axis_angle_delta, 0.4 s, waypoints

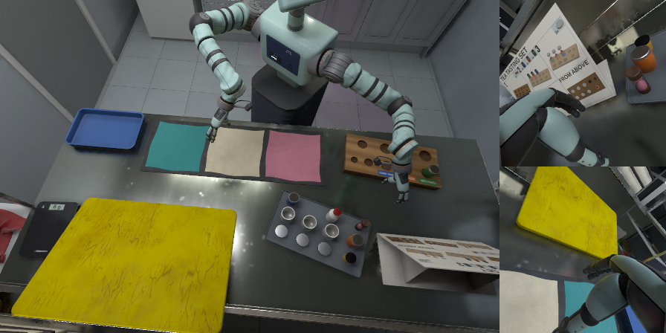R 557 63 194, 0 0 -100, 100 0 0, 81, tips 13 -10 103, 18 89 104, 3 90 105. L 279 702 144, 0 0 -100, -42 -91 0, 68, tips 13 1 105, 18 -79 106, 3 -79 105. Base. Camera 906 530 1055, -33 -29 -90, -68 73 1

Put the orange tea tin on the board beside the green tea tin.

right position: 0.0 0.0 0.0; rotation: 0.95 -0.31 0.08 0.1
left position: 13.1 0.0 0.0; rotation: 0.08 -0.02 -1.00 2.1; gripper: 6.8; thumb: 0.0 0.1 0.0; index: 0.0 0.0 0.0; middle: 0.0 0.0 0.0
base: 0.0 0.0 0.0
